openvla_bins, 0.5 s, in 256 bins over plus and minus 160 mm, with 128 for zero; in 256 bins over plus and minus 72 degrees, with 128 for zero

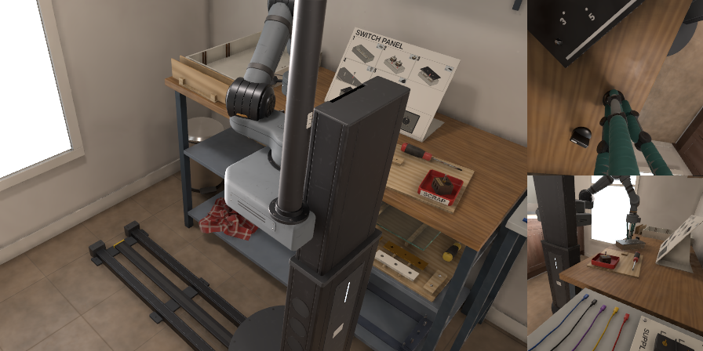R 104 -169 1670, -5 79 61, 28 59 -76, 20. Base. Camera 1745, 5 -80 -60

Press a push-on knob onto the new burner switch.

150 89 84 128 129 128 0 128 128 128
